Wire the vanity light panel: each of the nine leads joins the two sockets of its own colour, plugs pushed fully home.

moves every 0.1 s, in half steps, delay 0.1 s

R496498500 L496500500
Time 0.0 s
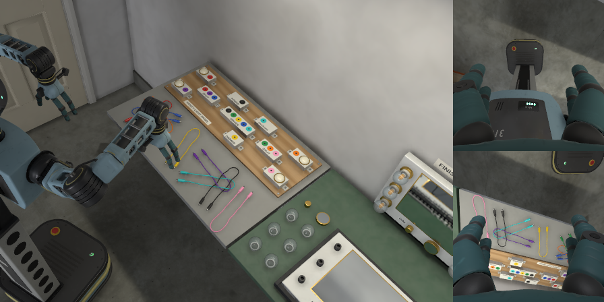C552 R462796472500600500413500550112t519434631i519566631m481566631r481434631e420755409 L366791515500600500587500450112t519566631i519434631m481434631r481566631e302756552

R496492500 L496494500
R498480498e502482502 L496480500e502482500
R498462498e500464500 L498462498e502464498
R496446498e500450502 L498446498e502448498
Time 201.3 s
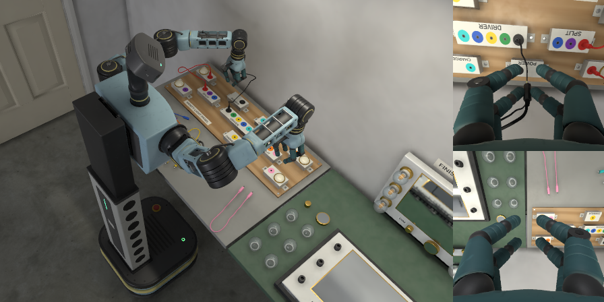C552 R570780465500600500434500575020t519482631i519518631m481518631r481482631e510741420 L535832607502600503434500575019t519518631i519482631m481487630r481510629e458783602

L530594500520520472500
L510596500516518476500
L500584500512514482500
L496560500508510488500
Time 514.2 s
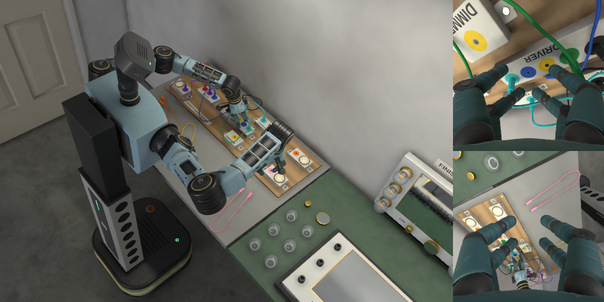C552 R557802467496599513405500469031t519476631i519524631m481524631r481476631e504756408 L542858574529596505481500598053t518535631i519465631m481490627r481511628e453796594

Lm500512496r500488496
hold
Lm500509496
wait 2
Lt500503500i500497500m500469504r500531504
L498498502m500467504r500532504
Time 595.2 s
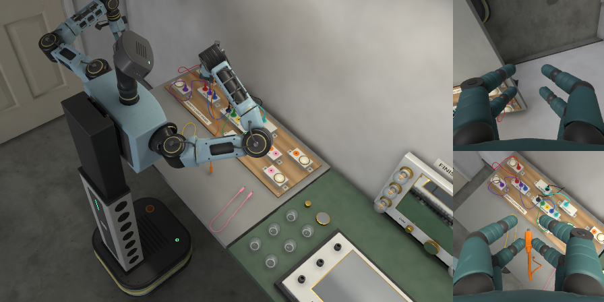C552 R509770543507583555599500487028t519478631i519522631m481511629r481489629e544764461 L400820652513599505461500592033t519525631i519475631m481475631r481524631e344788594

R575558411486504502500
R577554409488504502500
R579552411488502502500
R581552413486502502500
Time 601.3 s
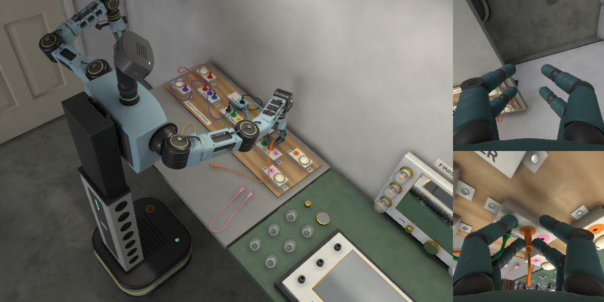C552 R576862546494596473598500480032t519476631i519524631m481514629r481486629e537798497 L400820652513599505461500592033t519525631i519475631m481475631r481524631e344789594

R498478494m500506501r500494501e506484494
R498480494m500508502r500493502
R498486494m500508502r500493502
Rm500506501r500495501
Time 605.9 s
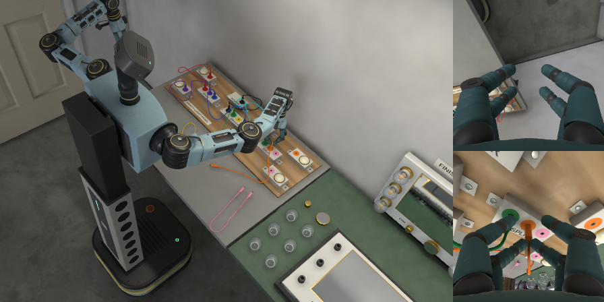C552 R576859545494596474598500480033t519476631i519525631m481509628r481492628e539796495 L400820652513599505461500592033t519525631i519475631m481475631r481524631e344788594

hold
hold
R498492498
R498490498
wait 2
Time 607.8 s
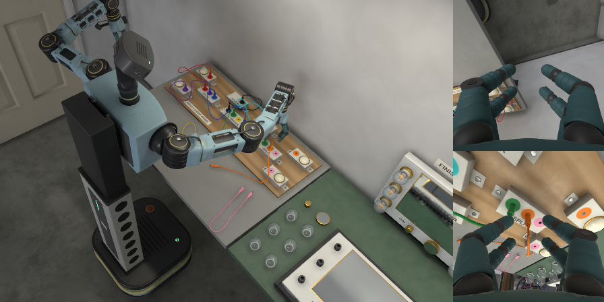C552 R576846545495597476598501482037t519473631i519527631m481528631r481472631e542791490 L400820652513599505461500592033t519525631i519475631m481475631r481524631e344788594

R486414488524470498500e525468432
R484438486526466500500e519480426
R484462486528464502500
R484476486530464502500
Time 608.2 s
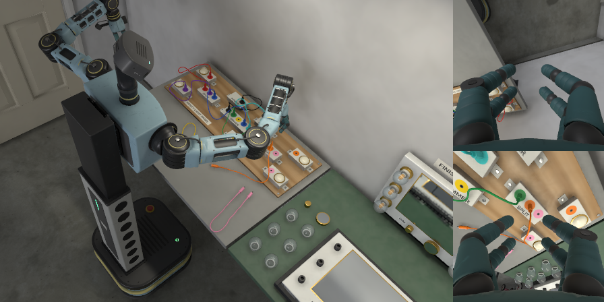C552 R574834544499599489600500499038t519473631i519527631m481527631r481473631e545787481 L400820652513599505461500592033t519525631i519475631m481475631r481524631e344788594

R486482486530464504500
R484486484530464506500
R482486484530464508500
R478488482530464510500
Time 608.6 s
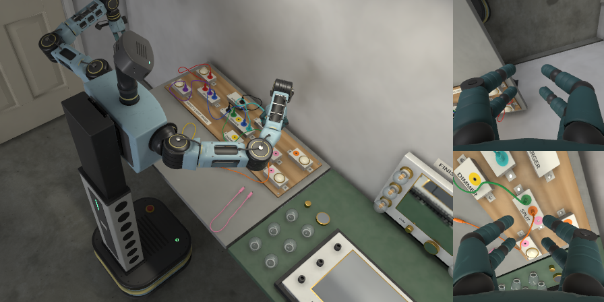C552 R571831542498600508597500523038t519473631i519527631m481527631r481473631e547788466 L400820652513599505461500592033t519525631i519475631m481475631r481524631e344788594

R474492478530464510500
R468496474530464512500
R460498470528466514500
R452502469528466516500
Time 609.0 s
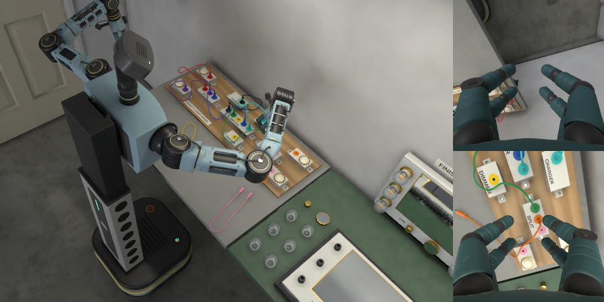C552 R565830539488596524590500544038t519473631i519527631m481527631r481473631e546790455 L400820652513599505461500592033t519525631i519475631m481475631r481524631e344788594

R444506465528466518500
R438510463528466520500
R432514459528468522500
R428518457526468524500
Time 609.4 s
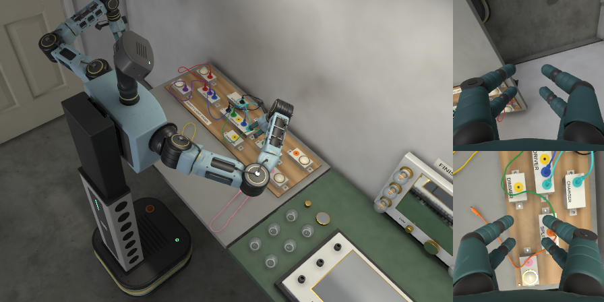C552 R556831534475590535581500559038t519473631i519527631m481527631r481473631e543792446 L400820652513599505461500592033t519525631i519475631m481475631r481524631e344788594

R425518455526468524500
R423518455524468526500
R424520457524468528500
R426522457522468530500
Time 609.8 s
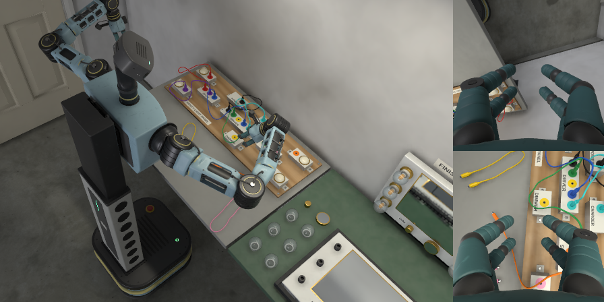C552 R543834527456580542568500573038t519473631i519527631m481527631r481473631e539793434 L400820652513599505461500592033t519525631i519475631m481475631r481524631e344788594

R432526459522468530500
R438532463520466530500
R446540467518466530500e500514504
R454548471516466530500
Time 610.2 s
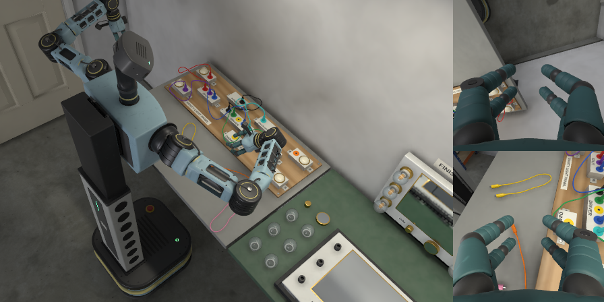C552 R531838520436565540553500585038t519473631i519527631m481527631r481473631e536793429 L400820652513599505461500592033t519525631i519475631m481475631r481524631e344788594

R464556476514466530500
R472562482512466530500
R482568486510466528500
R490568492508468526500
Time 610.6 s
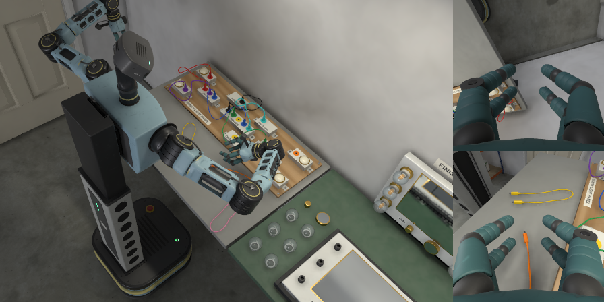C552 R524849516416546529532500595038t519473631i519527631m481527631r481473631e537801435 L400820652513599505461500592033t519525631i519475631m481475631r481524631e344788594

R494564494506474522500
R498554498504478518500
R500538498502486512500
R500524498500490506500
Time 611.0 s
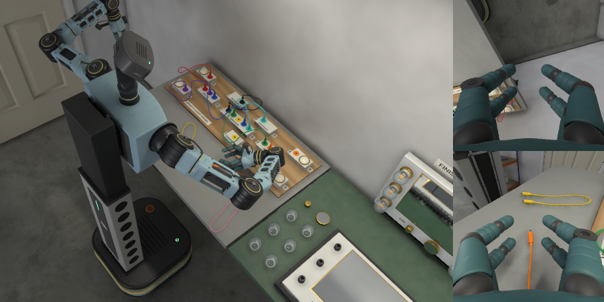C552 R524858516408535518520500598038t519473631i519527631m481527631r481473631e538808443 L400820652513599505461500592033t519525631i519475631m481475631r481524631e344788594

R498512498
R498504498500498500500
hold
R500500498
hold
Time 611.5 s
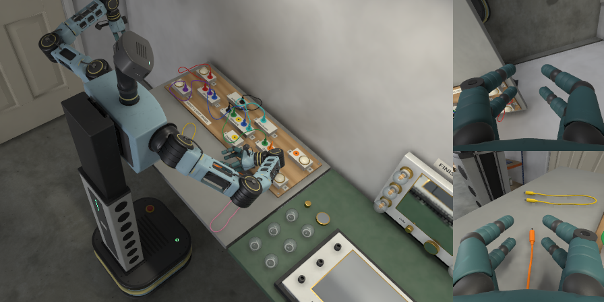C552 R524860516407534516517500599038t519473631i519527631m481527631r481473631e538811447 L400820652513599505461500592033t519525631i519475631m481475631r481524631e344788594

R498502498t500505500i500494500m500495500r500505500
R492508500
R482516504t500505500i500494500m500495500r500505500
R472526508500502500500t500505500i500496500m500495500r500505500
R464536510t500503499i500495498m500495499r500504499
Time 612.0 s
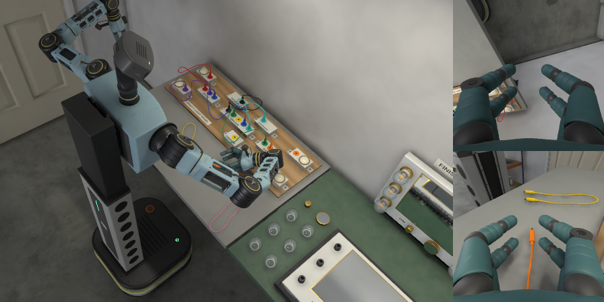C552 R521862516407534516517500599026t519479631i519521631m481522631r481478631e538812447 L400820652513599505461500592033t519525631i519475631m481475631r481524631e344788594

R466540508t500511497i500483494m500483495r500516495
R470540506t500503499i500494498m500494498r500505498
R480532504t500508498i500487496m500487496r500513496
R488524500t500495502i500508503m500507503r500494503
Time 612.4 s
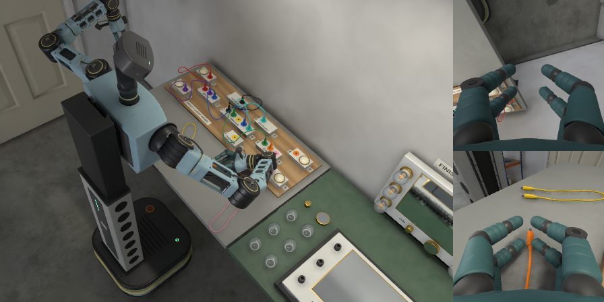C552 R516868518407533516517500598009t519485629i519511628m481512629r481487628e537815448 L400820652513599505461500592033t519525631i519475631m481475631r481524631e344788594

R496512498500502498500i500509503m500508503
Rm500510503r500491503
hold
Rr500498500
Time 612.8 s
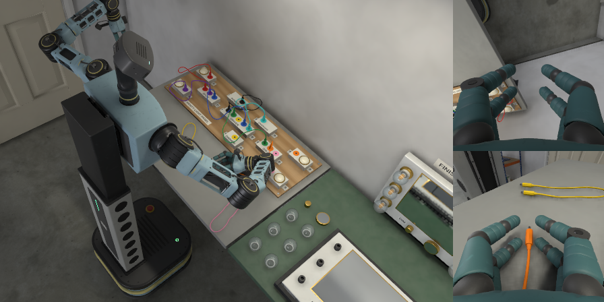C552 R515871518408534517518500598021t519481631i519518631m481519631r481481631e536816448 L400820652513599505461500592033t519525631i519475631m481475631r481524631e344788594

hold
Rr500499500
hold
Rr500500501
hold
R500498500e504494504
Rr500501500
Rr500500499
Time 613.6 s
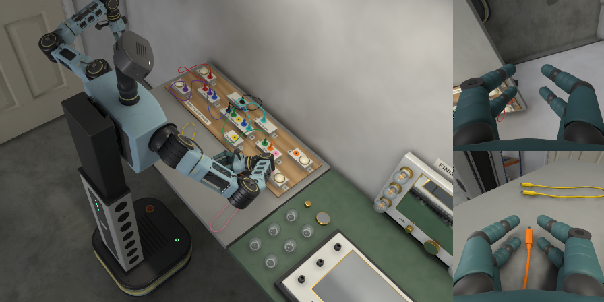C552 R516871518408534517518500598022t519481631i519519631m481520631r481481632e536816448 L400820652513599505461500592033t519525631i519475631m481475631r481524631e344788594

Rm500499500
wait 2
Rm500487498r500514497
Rm500482493r500517494
Rm500482493r500516494
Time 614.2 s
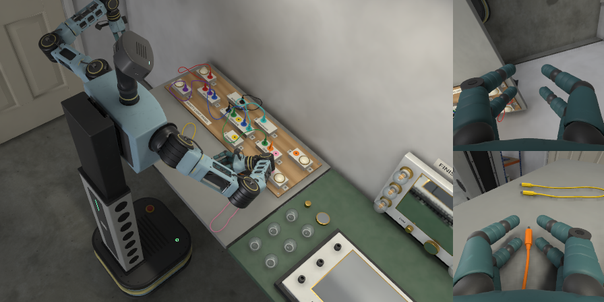C552 R516870518408534517518500598022t519481631i519519631m481515631r481486630e537815448 L400820652513599505461500592033t519525631i519475631m481475631r481524631e344788594

Rm500483492r500517492
Rm500483492r500517492
hold
Rr500516492
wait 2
R500490496500500498500
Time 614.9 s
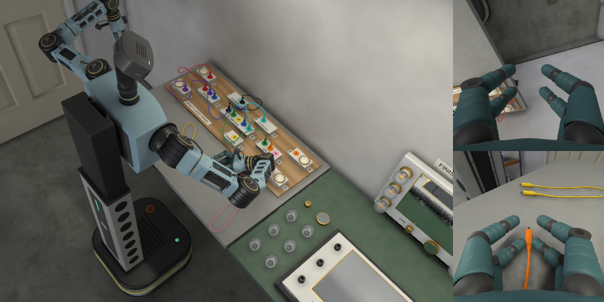C552 R516870518408534517518500598022t519481631i519519631m481511629r481489629e537815448 L400820652513599505461500592033t519525631i519475631m481475631r481524631e344788594

R502478496500500496500
R506456496498502492500
R512436494498504486500
R526416488496508480500
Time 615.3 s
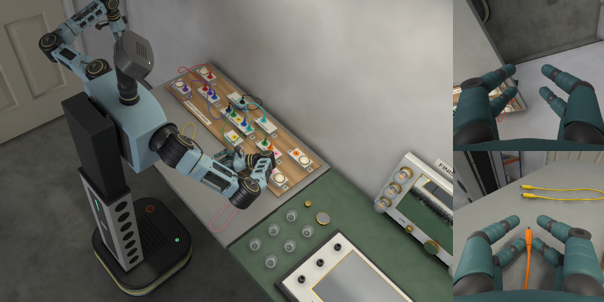C552 R516866518409537517519500598022t519481631i519519631m481511629r481489629e537813446 L400820652513599505461500592033t519525631i519475631m481475631r481524631e344788594

R540404482496512476500
R554400475494514474500
R562404471494516472500
R570410467492516472500
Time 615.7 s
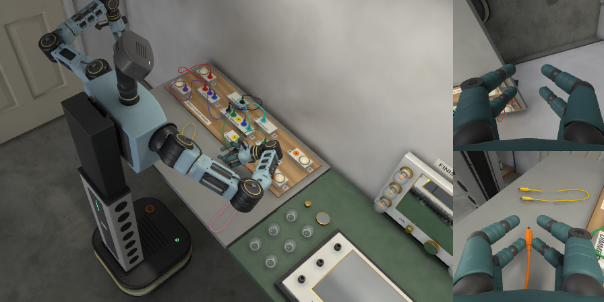C552 R524850515417551522526500597022t519481631i519519631m481511629r481489629e538803437 L400820652513599505461500592033t519525631i519475631m481475631r481524631e344788594

R576414465492516474500
R580418463490518474500
R582422465490518474500
R584426465488518472500
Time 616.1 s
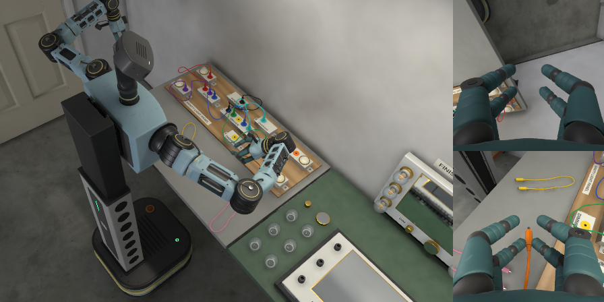C552 R537836510429565527536500593022t519481631i519519631m481511629r481489629e536794430 L400820652513599505461500592033t519525631i519475631m481475631r481524631e344788594

R586430469486518472500
R592438473484520470500
R596446481484522468500
R600458489482522468500
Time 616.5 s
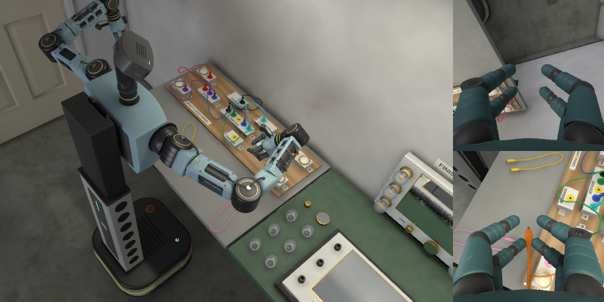C552 R553824505445578528546501589022t519481631i519519631m481511629r481489629e536789429 L400820652513599505461500592033t519525631i519475631m481475631r481524631e344788594

R602470497480522468500e524492542
R604484505478520468500
R604494513478520466500
R604506521476520466500
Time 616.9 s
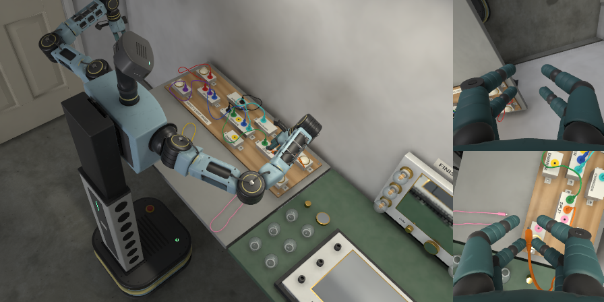C552 R571820504464590524558501582022t519481631i519519631m481511629r481489629e540788435 L400820652513599505461500592033t519525631i519475631m481475631r481524631e344788594

R604514525476520466500
R602520531474518466500
R600526539472514466500
R593532551470508466500
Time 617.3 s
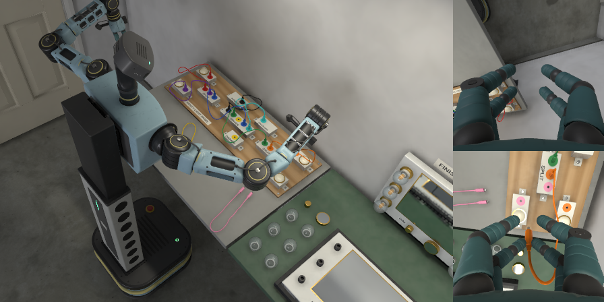C552 R592823509485598512568501574022t519481631i519519631m481511629r481489629e545787452 L400820652513599506461500592033t519525631i519475631m481475631r481524631e344788594

R581540563470500466500
R553546577474488466500
R525552588478478470500
R499558594480472472500
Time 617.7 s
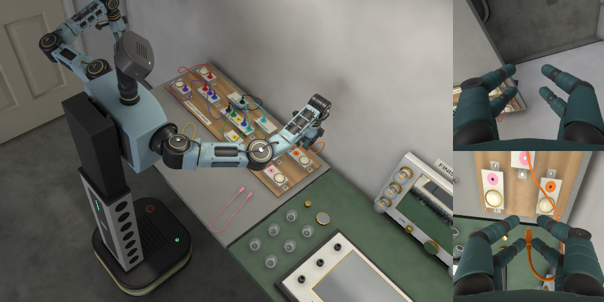C552 R604830521503600496565501576022t519481631i519519631m481511629r481489629e547787471 L400820652513599505461500592033t519525631i519475631m481475631r481524631e344788594

R483564596482470474500e489514572
R475576586482480472500
R473582572484492472500
R479582546486500474500
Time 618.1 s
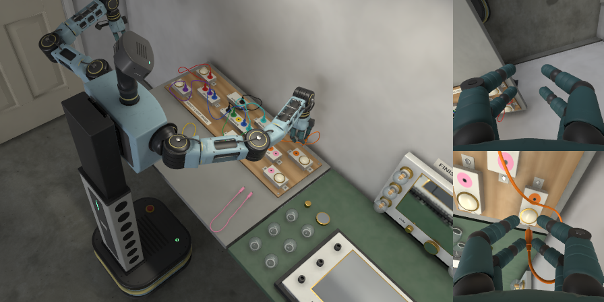C552 R601840534517598487555502583022t519481631i519519631m481511629r481489629e545789480 L400820652513599505461500592033t519525631i519475631m481475631r481524631e344788594

R486574524488502480500
R494556508492502486500
R498536500496502492500
R498518498
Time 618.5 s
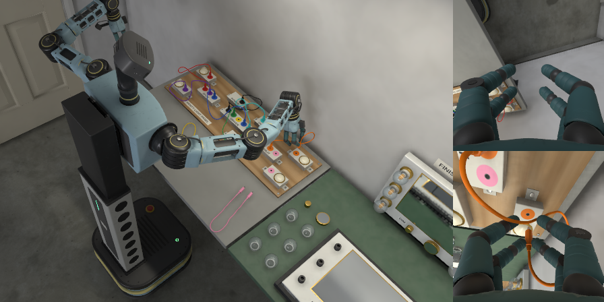C552 R600852539528594480557501582022t519481631i519519631m481511629r481489629e543794486 L400820652513599505461500592033t519525631i519475631m481475631r481524631e344788594

hold
hold
hold
R496508496
R494514496
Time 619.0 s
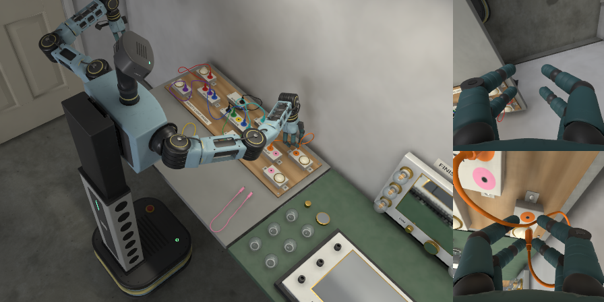C552 R599854539529594479557501582022t519481631i519519631m481511629r481489629e543795486 L400820652513599505461500592033t519525631i519475631m481475631r481524631e344788594

R490520498
R490520500
R494520498
R498516496
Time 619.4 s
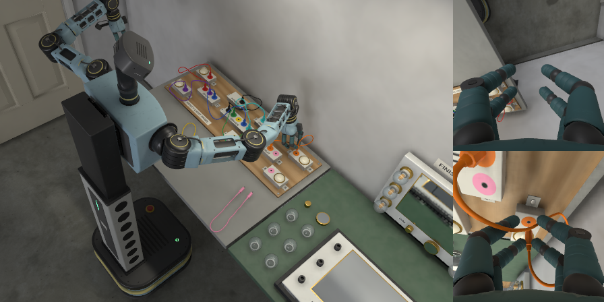C552 R598857539529594479557501582022t519481631i519519631m481511629r481489629e543797485 L400820652513599505461500592033t519525631i519475631m481475631r481524631e344788594

R502512494
R504508494
R506506494
R504506494
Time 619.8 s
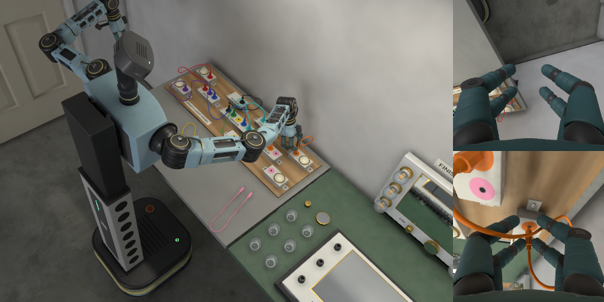C552 R598859539529594479557501582022t519481631i519519631m481511629r481489629e542798486 L400820652513599505461500592033t519525631i519475631m481475631r481524631e344788594

R502506494
R498510496
R498514496
R498518496
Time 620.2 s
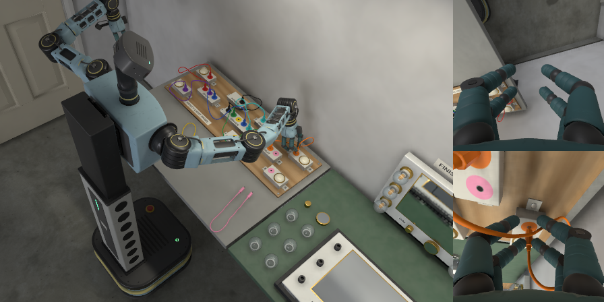C552 R599860539529594479557501582022t519481631i519519631m481511629r481489629e542798486 L400820652513599505461500592033t519525631i519475631m481475631r481524631e344788594

R500516496
hold
hold
hold
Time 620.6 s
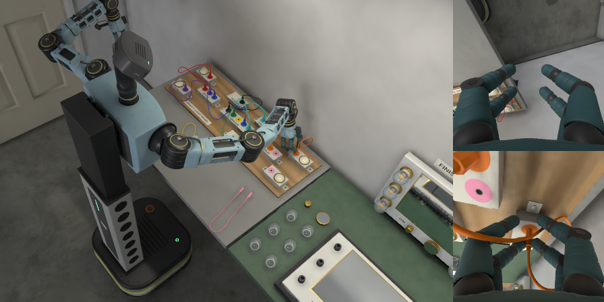C552 R599861539529593479557500582022t519481631i519519631m481511629r481489629e542799486 L400820652513599505461500592033t519525631i519475631m481475631r481524631e344788594

R500504494t500498500i500502500m500512502r500487503
R500498494m500514502r500485503
R500496494500500502500i500502500m500516502r500484503
Rm500507501r500493501
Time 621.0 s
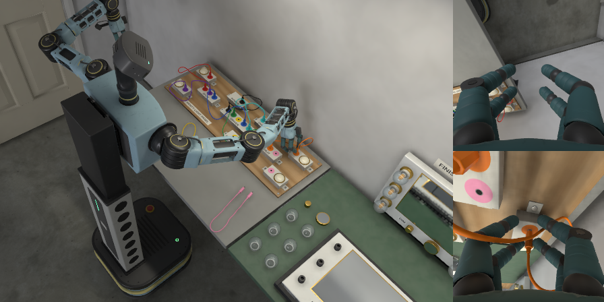C552 R599862538529593479557501582025t519479631i519520631m481520631r481480631e542799486 L400820652513599505461500592033t519525631i519475631m481475631r481524631e344788594

R498488496502500502500m500500501r500500501
R500486496504500506500m500497500r500503500
R504484496506500508500
R504486496508500510500
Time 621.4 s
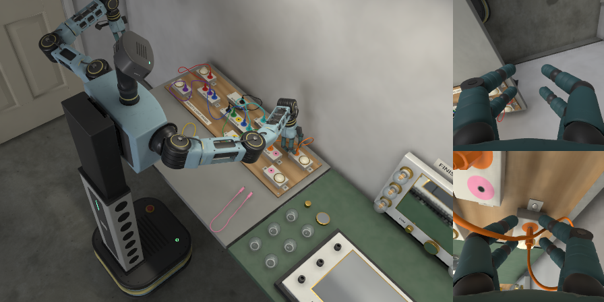C552 R599860538528594480557501582026t519479631i519521631m481523631r481477632e542798485 L400820652513599505461500592033t519525631i519475631m481475631r481524631e344788594

hold
R500494498
hold
R500498498
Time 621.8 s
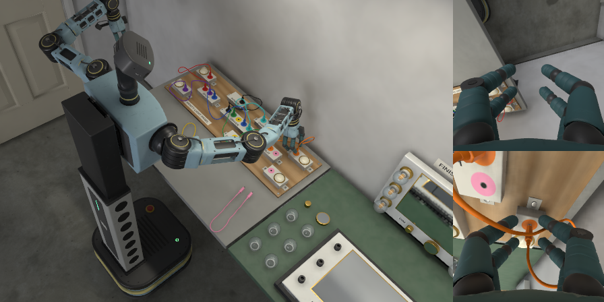C552 R599858538523596483557500582026t519479631i519521631m481522631r481478631e543797485 L400820652513599505461500592033t519525631i519475631m481475631r481524631e344788594

hold
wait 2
Rm500498500r500502500
Rm500486498r500515497
Rm500483495r500518494
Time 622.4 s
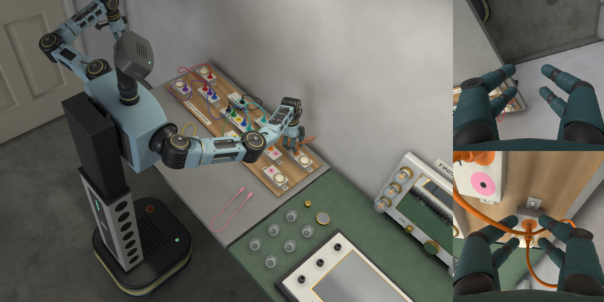C552 R599858538524596483557500582026t519479631i519521631m481521631r481479631e543797485 L400820652513599505461500592033t519525631i519475631m481475631r481524631e344788594

Rm500483494r500518493
Rm500484493r500515493
Rm500484491r500516492
Rm500484491r500516491
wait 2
R498500498
R496502498
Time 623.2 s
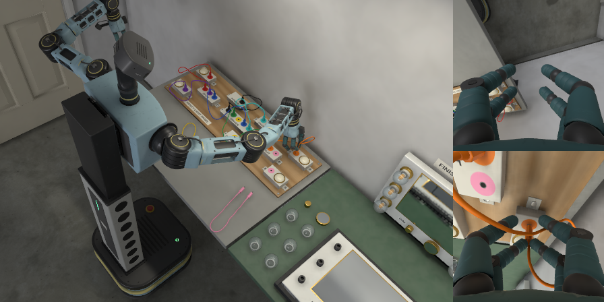C552 R599858538523596483557500582026t519479631i519521631m481509628r481491628e543797485 L400820652513599505461500592033t519525631i519475631m481475631r481524631e344788594

R496510498
R498516498
R500522498
R500528496
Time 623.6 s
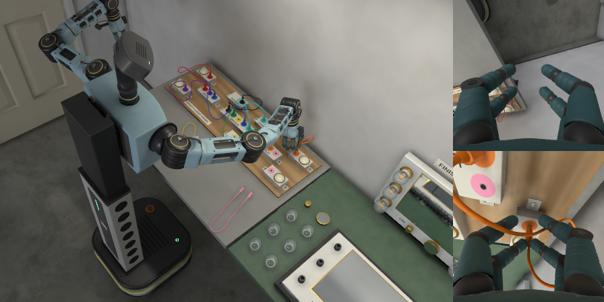C552 R599859538524596483557500582026t519479631i519521631m481509628r481492627e542798485 L400820652513599505461500592033t519525631i519475631m481475631r481524631e344788594

R502532494
R502534494
R504534494
R504528494
